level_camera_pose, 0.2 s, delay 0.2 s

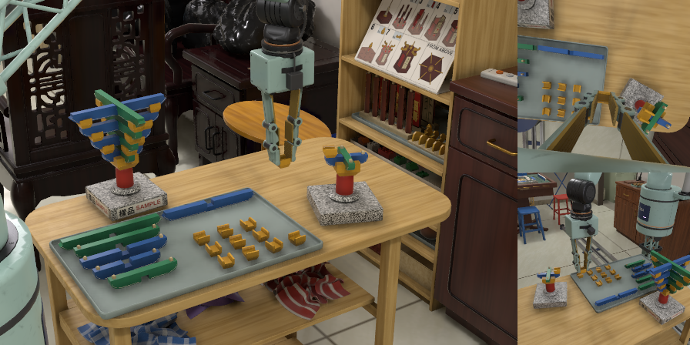R 49 752 1698, 1 100 1, 87 -1 50, 27. Base. Camera 923, 0 43 90, 100 1 0
R512688674501600501587499550027 B500500500

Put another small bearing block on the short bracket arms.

R530670679500600500594500534000
